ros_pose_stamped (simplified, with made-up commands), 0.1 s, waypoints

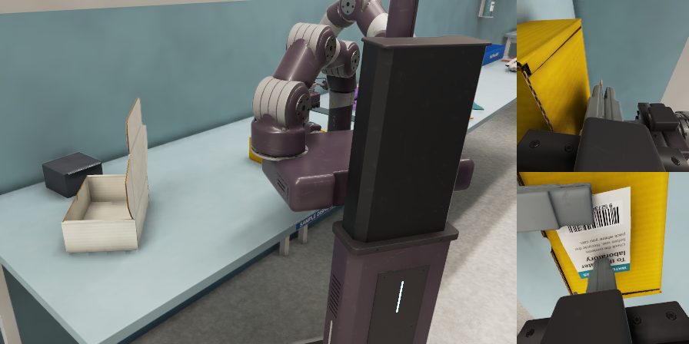R 508 -55 104, 1 0 -100, 89 45 0, 0. L 465 15 111, 94 33 -1, 8 -20 98, 4. Base. Camera -845 522 601, 87 -27 -42, -29 -96 3
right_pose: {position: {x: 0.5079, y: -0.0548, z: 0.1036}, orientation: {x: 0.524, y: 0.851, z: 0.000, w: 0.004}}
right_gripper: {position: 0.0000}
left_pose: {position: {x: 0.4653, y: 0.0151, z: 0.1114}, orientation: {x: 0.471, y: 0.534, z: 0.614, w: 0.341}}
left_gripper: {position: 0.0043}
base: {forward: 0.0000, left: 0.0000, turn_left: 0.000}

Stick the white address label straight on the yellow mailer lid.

right_pose: {position: {x: 0.5068, y: -0.0545, z: 0.0807}, orientation: {x: 0.525, y: 0.851, z: 0.001, w: 0.004}}
right_gripper: {position: 0.0005}
left_pose: {position: {x: 0.4640, y: 0.0150, z: 0.1117}, orientation: {x: 0.471, y: 0.535, z: 0.613, w: 0.341}}
left_gripper: {position: 0.0000}
base: {forward: 0.0001, left: -0.0003, turn_left: 0.000}
